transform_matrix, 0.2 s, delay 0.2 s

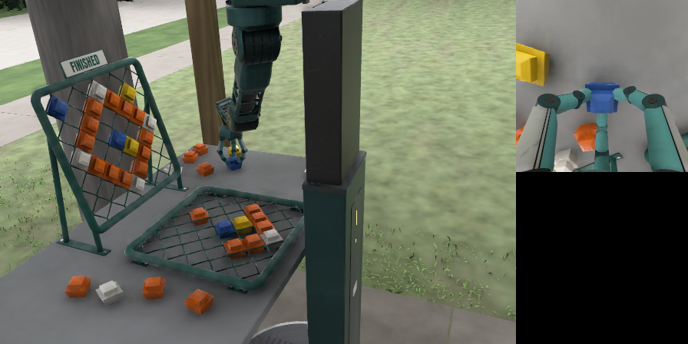R 409 -437 47, 0 0 -100, -36 93 0, 36, tips 0 -26 152, 24 14 151, -21 12 151. Base. Camera -402 1082 803, 38 -82 -43, -92 -39 -7
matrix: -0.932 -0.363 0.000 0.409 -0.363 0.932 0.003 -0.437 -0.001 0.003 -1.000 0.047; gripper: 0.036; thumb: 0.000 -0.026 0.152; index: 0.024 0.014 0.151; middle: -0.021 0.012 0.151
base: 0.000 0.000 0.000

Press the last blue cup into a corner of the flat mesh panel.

matrix: -0.922 -0.387 -0.006 0.411 -0.387 0.922 0.001 -0.420 0.005 0.003 -1.000 0.098; gripper: 0.021; thumb: 0.000 -0.007 0.143; index: -0.001 -0.001 0.137; middle: 0.001 0.000 0.139
